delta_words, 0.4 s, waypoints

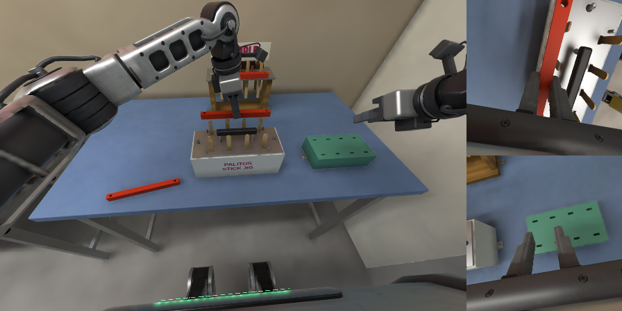R 333 238 323, -5 76 64, 100 0 7, 28. L 9 272 398, 17 98 1, 7 0 -100, 15. Base. Head -4 50. Camera 445, 0 77 64, 100 0 0

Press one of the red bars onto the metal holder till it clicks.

R right 0 L down 31 near 5 tipaway 0 close 15 B500500500
